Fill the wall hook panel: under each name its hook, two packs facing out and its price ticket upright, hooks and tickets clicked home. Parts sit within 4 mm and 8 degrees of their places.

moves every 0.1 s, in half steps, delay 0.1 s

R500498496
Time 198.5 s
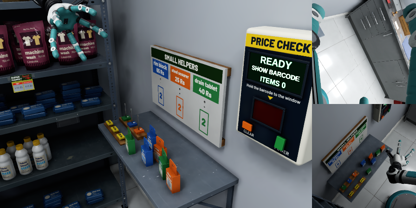C524 R444532453559551438429497430158t500410647i585472647m553573647r447573647l415472647e347446429

B504502500
B514505500
R501500502 B525509500
B532512500
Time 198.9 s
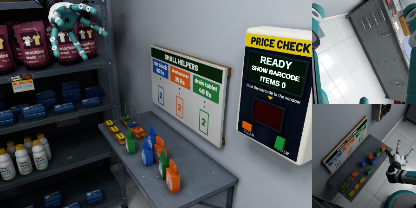C524 R445532455559551438429497430158t500410647i585472647m553573647r447573647l415472647e348446431

B530512500
B520508500
hold
hold
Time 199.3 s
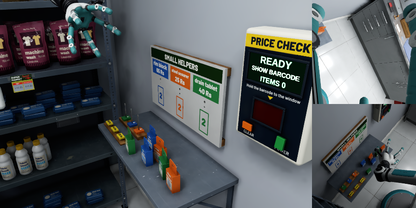C524 R453533468559551437429496430158t500410647i585472647m553573647r447573647l415472647e355446442

hold
R502500499
hold
hold
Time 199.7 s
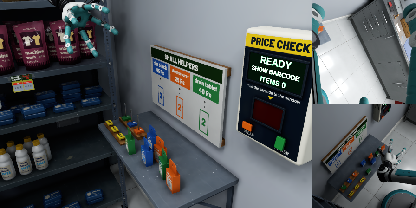C524 R451532465559551438429497430158t500410647i585472647m553573647r447573647l415472647e355446442

hold
hold
R500504500504502498500t500501500i499500500l501500500
R503514507507506497500t500504500i496501500m498497500r502497500l504501500
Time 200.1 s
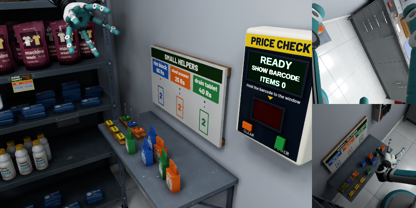C524 R452532466559551438429497430158t500410647i585472647m553573647r447573647l415472647e355446442

R509526516512512497500t500507500i493502500m496494500r504494500l507502500
R512534523517516495500t500510500i491503500m494492500r506492500l509503500
R513540529523520492500t500510500i490503500m494491500r506491500l510503500
R513544529526522491500t500508500i490503500m494491500r506491500l510503500
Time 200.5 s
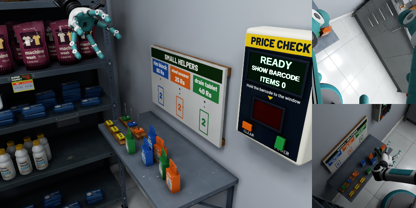C524 R454539471555556438422507438145t500419647i577475647m548565647r452565647l423475647e360447447

R512544527526524491500t500506500i490504500m494491500r506491500l510504500
R511540526526524489500t500505500i490504500m493491500r507491500l510504500
R511538526524524490500t500506500i490504500m493491500r507491500l510504500
R510538524524524490500t500507500i490503500m493491500r507491500l510503500
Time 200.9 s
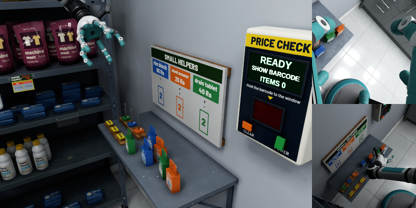C524 R456549478548564440413524457122t500428647i564479647m540555647r460554647l436479647e367450454

R510536524524526490500t500508500i489503500m494491500r506491500l511503500
R510534522524526490500t500508500i489503500m493491500r507491500l511503500
R510534522524526490500t500508500i489503500m493491500r507491500l511503500
R509532520522526490500t500509500i489504500m493491500r507491500l511504500
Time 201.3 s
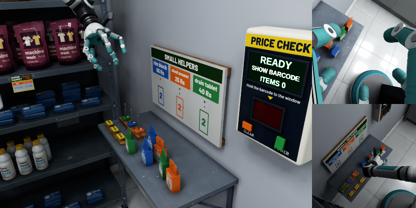C524 R458557484541571443409537480098t500438647i552483647m532544647r468544647l448483647e373453460

R509532520522528490500t500509500i489504500m493490500r507490500l511504500
R511532519522528490500t500509500i489504500m493490500r507490500l511504500
R511532519519528489500t500510500i489504500m493490500r507490500l511504500
R509530520519528489500t500510500i489504500m493490500r507490500l511504500
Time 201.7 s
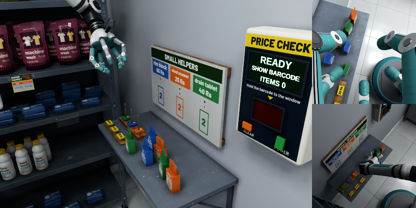C524 R461565489535577446411545507072t500449647i539487647m524533647r476533647l461487647e378457464

R508530518520528491500t500511499i488504499m493490499r507490499l512504499
R507530516520528491500t500511499i488504499m493490499r507490499l512504499
R508530518520530491500t500511500i488503500m493490500r507490500l512504500
R509530520518530492500t500511500i493502500m497496500r503496500l507502500
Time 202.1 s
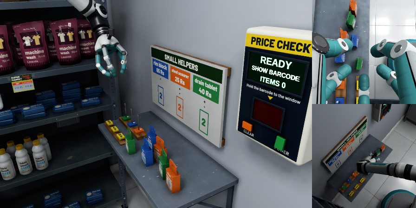C524 R462573495528583452420549536041t500464646i524492647m515520647r485520647l476492647e384461469

R508530518518530490500t500511500i495501500m497496500r503496500l505501500
R510530518518530490500t500512500i496501500m498497500r502497500l504501500
R508528518518532492500t500507500i498501499m499499499r501499499l502500499
R507528516516532493500t500511494i482506490m488484490r512484490l518506490
